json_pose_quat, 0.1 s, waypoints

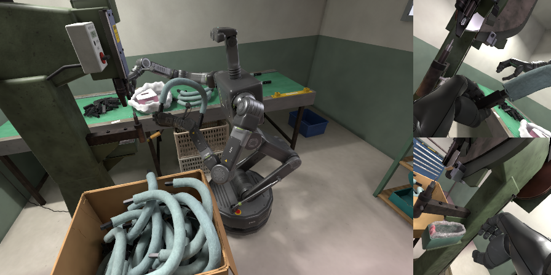R 638 -206 1072, 32 32 -89, 63 63 45, 33, tips 15 22 124, 21 70 125, 4 70 125, -13 71 121, -27 73 109. L 473 -81 975, 33 -93 -18, -89 -24 -40, 14, tips 17 -31 124, 20 -60 125, 4 -61 125, -13 -63 120, -28 -58 109. Base. Camera 403 977 1494, -15 -81 -57, -97 22 -7
{"right": {"position": [0.638, -0.206, 1.072], "rotation": [0.088, 0.372, 0.899, 0.213], "gripper": 0.033, "thumb": [0.015, 0.022, 0.124], "index": [0.021, 0.070, 0.125], "middle": [0.004, 0.070, 0.125], "ring": [-0.013, 0.071, 0.121], "little": [-0.027, 0.073, 0.109]}, "left": {"position": [0.473, -0.081, 0.975], "rotation": [0.252, 0.523, -0.563, 0.588], "gripper": 0.014, "thumb": [0.017, -0.031, 0.124], "index": [0.020, -0.060, 0.125], "middle": [0.004, -0.061, 0.125], "ring": [-0.013, -0.063, 0.120], "little": [-0.028, -0.058, 0.109]}, "base": [0.000, 0.000, 0.000]}

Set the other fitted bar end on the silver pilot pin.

{"right": {"position": [0.665, -0.198, 1.002], "rotation": [0.113, 0.456, 0.857, 0.212], "gripper": 0.028, "thumb": [0.015, 0.025, 0.124], "index": [0.021, 0.068, 0.125], "middle": [0.004, 0.069, 0.125], "ring": [-0.013, 0.068, 0.121], "little": [-0.027, 0.070, 0.109]}, "left": {"position": [0.474, -0.060, 1.003], "rotation": [0.181, 0.528, -0.572, 0.601], "gripper": 0.000, "thumb": [0.028, -0.077, 0.099], "index": [0.020, -0.039, 0.116], "middle": [0.005, -0.046, 0.117], "ring": [-0.013, -0.058, 0.118]}}
